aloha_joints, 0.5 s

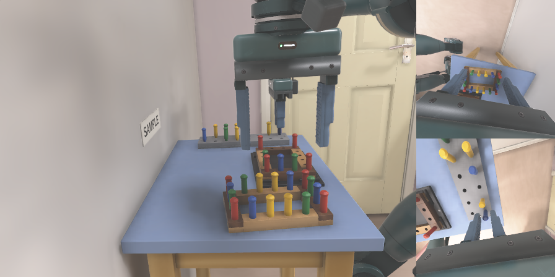R joints 105 73 -124 128 -99 71 -125, 333 -298 791, 0 0 -100, 0 -100 0, 22. L joints 103 46 -102 117 -83 84 -21, 399 168 891, 0 1 -100, 100 0 0, 80. Torso joints 305. Base. Camera 456 524 1001, 9 -95 -29, -99 -7 -7
[1.806, 0.804, -1.785, 2.035, -1.446, 1.465, -0.364, 0.73, 1.831, 1.278, -2.171, 2.239, -1.735, 1.246, -2.178, 0.20, 0.305, 0.000, 0.000, 0.000]

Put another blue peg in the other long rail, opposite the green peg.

[1.806, 0.804, -1.785, 2.035, -1.446, 1.465, -0.365, 0.73, 1.830, 1.278, -2.171, 2.239, -1.736, 1.245, -2.177, 0.00, 0.305, 0.000, 0.000, 0.000]
